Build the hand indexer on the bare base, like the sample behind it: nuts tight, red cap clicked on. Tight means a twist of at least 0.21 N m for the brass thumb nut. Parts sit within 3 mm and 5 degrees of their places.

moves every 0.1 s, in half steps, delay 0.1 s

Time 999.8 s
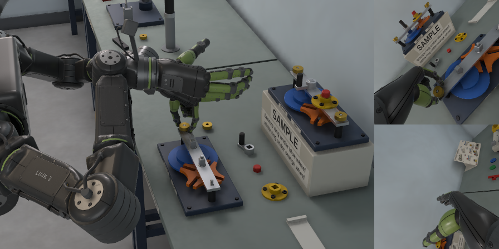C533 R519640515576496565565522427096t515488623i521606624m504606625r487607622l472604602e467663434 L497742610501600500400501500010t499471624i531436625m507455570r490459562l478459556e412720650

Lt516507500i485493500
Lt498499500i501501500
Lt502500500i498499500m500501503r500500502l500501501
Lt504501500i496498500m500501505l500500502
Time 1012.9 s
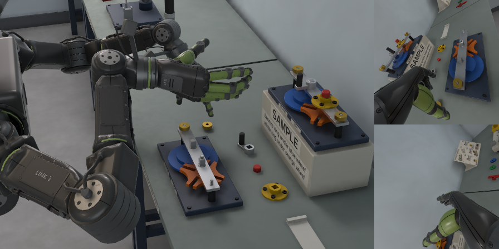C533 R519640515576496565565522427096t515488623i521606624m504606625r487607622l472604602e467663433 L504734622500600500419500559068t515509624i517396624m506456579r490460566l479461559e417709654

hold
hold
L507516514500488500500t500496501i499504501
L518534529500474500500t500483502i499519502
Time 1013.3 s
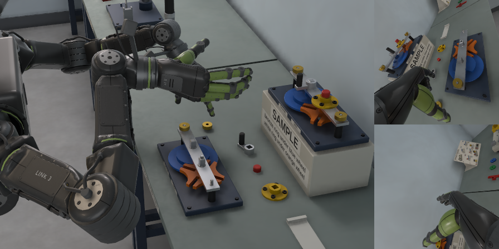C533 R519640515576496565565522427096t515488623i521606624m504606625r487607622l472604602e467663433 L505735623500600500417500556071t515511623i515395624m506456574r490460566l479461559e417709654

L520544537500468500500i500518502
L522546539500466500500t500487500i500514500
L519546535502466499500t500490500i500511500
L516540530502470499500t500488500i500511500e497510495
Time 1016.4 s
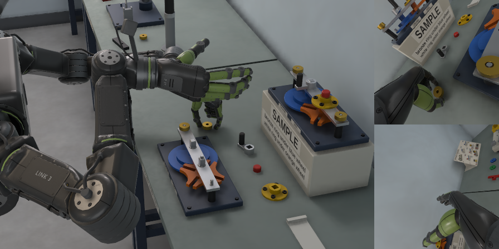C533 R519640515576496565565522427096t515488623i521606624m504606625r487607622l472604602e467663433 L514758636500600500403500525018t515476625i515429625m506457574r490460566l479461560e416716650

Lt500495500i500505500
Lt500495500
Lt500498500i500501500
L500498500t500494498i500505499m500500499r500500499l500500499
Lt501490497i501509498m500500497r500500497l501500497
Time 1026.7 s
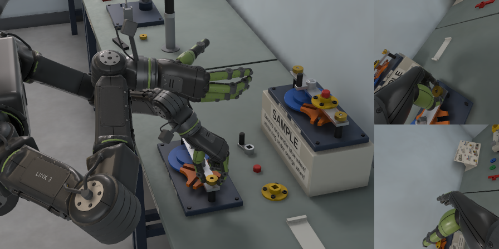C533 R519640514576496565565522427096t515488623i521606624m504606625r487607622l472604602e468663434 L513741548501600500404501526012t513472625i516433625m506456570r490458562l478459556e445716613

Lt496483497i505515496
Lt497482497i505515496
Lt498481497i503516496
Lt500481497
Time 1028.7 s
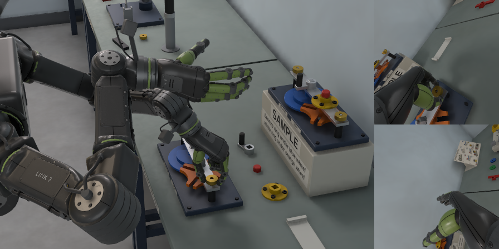C533 R519640514576496565565522427096t515488623i521606624m504606625r487607622l472604602e468663434 L513741548501600500404501526012t513472624i517433625m506456570r490458562l478459556e445716613

Lt496483497i504515496
Lt498482497i504515496
L499500503t499481497i502516496
Lt501481498
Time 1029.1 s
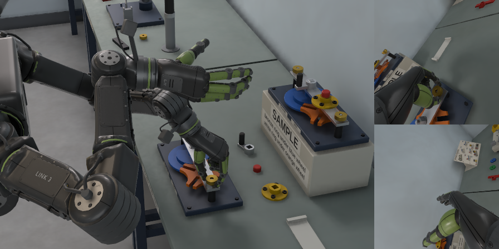C533 R519640515576496565565522427096t515488623i521606624m504606625r487607622l472604602e468663434 L513741548501600500404501526007t503469625i526438625m506456570r490458562l478459556e445716613

Lt496495500i504502500
Lt496499500i505499500
Lt496500499i505497500
Lt500502500i500495500
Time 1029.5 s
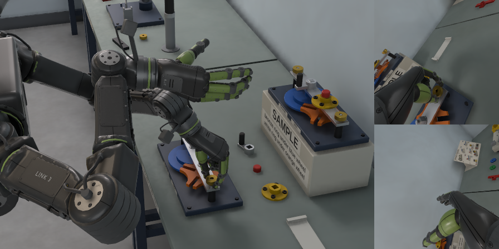C533 R519640515576496565565522427096t515488623i521606624m504606625r487607622l472604602e468663434 L514741548501600500403501526005t497468625i532439625m506456570r490458562l478459556e445716613

Lt507507500i493492500
Lt515509500i486491500
Lt517507500i484493500
Lt512501499i489500500
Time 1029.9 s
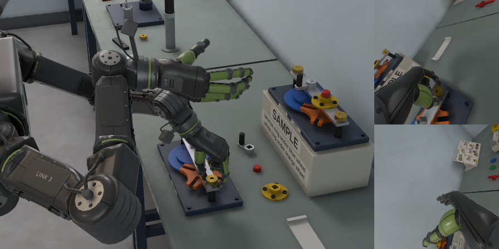C533 R519640515576496565565522427096t515488623i521606624m504606625r487607622l472604602e468663434 L514741548501600500404501526016t507474625i522430625m506456570r490458562l478459556e445716613

Lt506493498i496508499
Lt502486497i501515497
Lt502484497i502515497
Lt498486497
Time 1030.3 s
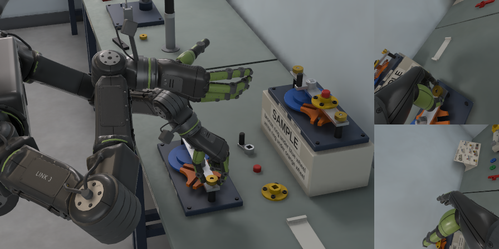C533 R519640515576496565565522427096t515488623i521606624m504606625r487607622l472604602e468663434 L513741548501600500404501526013t515473624i515433625m506456570r490458562l478459556e445716613

Lt497486497i503513497
Lt496485496i504514496
Lt496484497i505514496
Lt497483497i505515496
Lt497481497i504515496
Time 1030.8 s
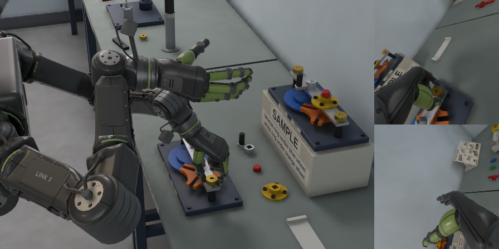C533 R519640515576496565565522427096t515488623i521606624m504606625r487607622l472604602e468663434 L513741548501600500404501526012t509472625i520435625m506456570r490458562l478459556e445716613

Lt499481497i502515496
Lt501481497i500515496
Lt503482498
Lt496497500i504500500
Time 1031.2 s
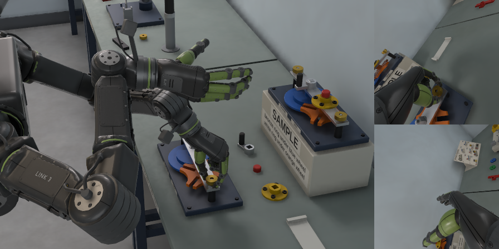C533 R519640515576496565565522427096t515488623i521606624m504606625r487607622l472604602e468663434 L513741548500600500404501526005t501468625i527440625m506456570r490458562l478459556e445716613

L499498503t495500499i505497500
Lt497501499i503495500
Lt504505500i497493500
Lt512509500i489491500
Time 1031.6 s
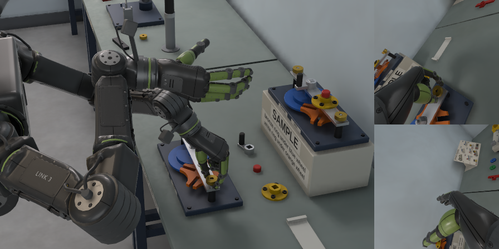C533 R519640515576496565565522427096t515488623i521606624m504606625r487607622l472604602e468663434 L514741548501600500403501526006t496467624i532437625m506456570r490458562l478459556e445716613

Lt517508500i484493500
Lt515504500i487497500
Lt509496499i494504499
Lt503488498i499512498
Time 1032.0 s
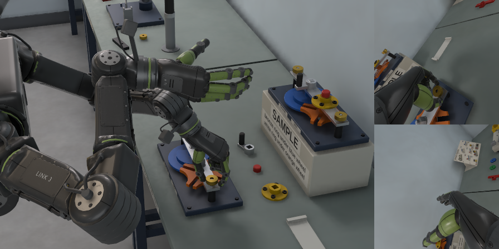C533 R519640515576496565565522427096t515488623i521606624m504606625r487607622l472604602e468663434 L513741548501600500404501526018t514475625i515429625m506456570r490458562l478459556e445716613

Lt501484497i501516497
Lt498486497i502514497
Lt498486497
Lt497486497i504514497
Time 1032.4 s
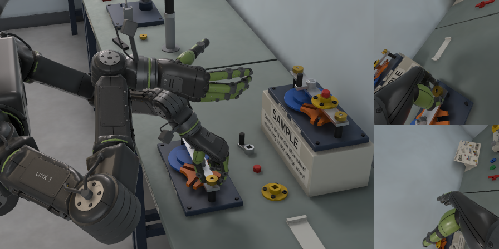C533 R519640515576496565565522427096t515488623i521606624m504606625r487607622l472604602e468663434 L513741548501600500404501526012t514472625i515433625m506456570r490458562l478459556e445716613

Lt496485496i504514496
Lt496483496i505515496
Lt497482497i505515496
Lt498481497i504516496
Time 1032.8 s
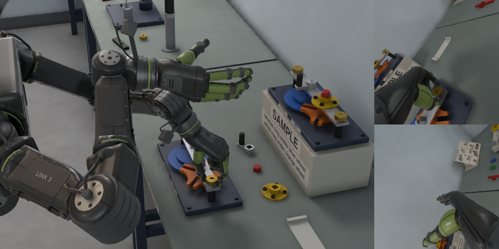C533 R519640515576496565565522427096t515488623i521606624m504606625r487607622l472604602e468663434 L513741548501600500404501526011t507471625i522435625m506456570r490458562l478459556e445716613

Lt500481497i502515496
Lt502481498i499514496
Lt496496500i503501500
Lt495499499i505498500
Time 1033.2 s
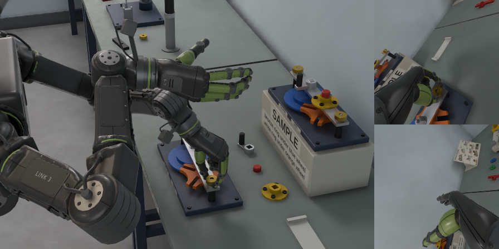C533 R519640515576496565565522427096t515488623i521606624m504606625r487607622l472604602e468663434 L513741548501600500404501526004t499467625i529440625m506456570r490458562l478459556e445716613

Lt496501499i504496500
Lt501504499i500494500
Lt509508500i491491500
Lt516509500i485492500
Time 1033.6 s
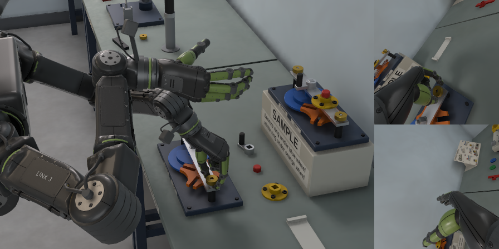C533 R519641515576496565565522427096t515488623i521606624m504606625r487607622l472604602e468663434 L514741548501600500404501526010t499470624i529434625m506456570r490458562l478459556e445716613

Lt517506500i485494500
Lt511499500i491501500
Lt505491499i497509499
Lt501485497i501515497
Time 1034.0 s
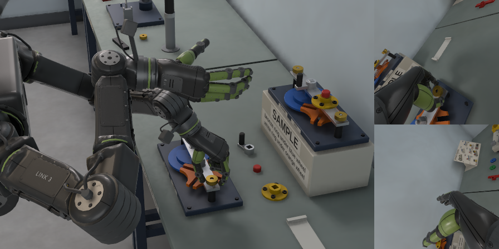C533 R519640515576496565565522427096t515488623i521606624m504606625r487607622l472604602e468663434 L513741548501600500404501526015t515474624i515431625m506456570r490458562l478459556e445716613

Lt498485497i502515497
Lt497486497
Lt497486497i503514497
Lt497485496i504514496
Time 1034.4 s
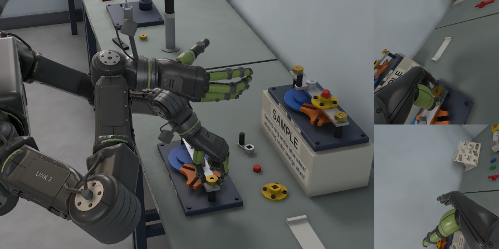C533 R519640514576496565565522427096t515488623i521606624m504606625r487607622l472604602e468663434 L513741548501600500404501526012t513472625i516433625m506456570r490458562l478459556e445716613

Lt496484496i505514496
Lt497483497i505515496
Lt497482497i504515496
Lt499481497i502516496
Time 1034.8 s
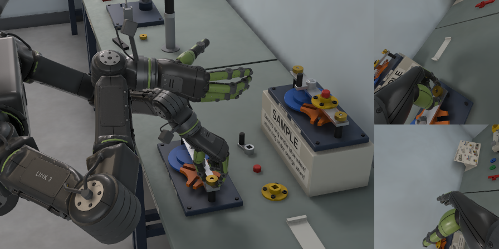C533 R519640515576496565565522427096t515488623i521606624m504606625r487607622l472604602e468663434 L513741548501600500404501526009t505471625i524436625m506456570r490458562l478459556e445716613

Lt501481497i500515496
Lt496495500i504502500
Lt496498500i504499500
Lt496500499i505497500
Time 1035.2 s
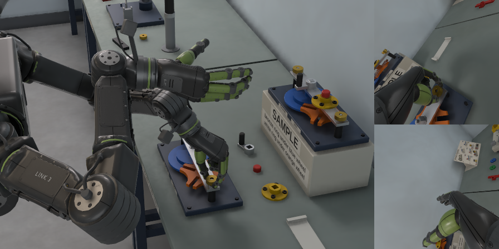C533 R519640515576496565565522427096t515488623i521606624m504606625r487607622l472604602e468663434 L513741548501600500403501526005t498468625i530440625m506456570r490458562l478459556e445716613

Lt499502499i502495500
Lt506506500i495492500
Lt514509500i487491500
Lt517508500i483493500
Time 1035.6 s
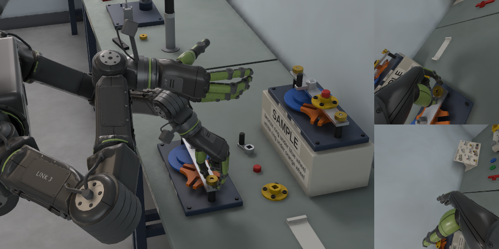C533 R519640515576496565565522427096t515488623i521606624m504606625r487607622l472604602e468663434 L514741548501600500404501526013t503472625i526432625m506456570r490458562l478459556e445716613

Lt513503500i488498500
Lt507494499i495506499
Lt502487498i500514498
Lt501484497i502516497
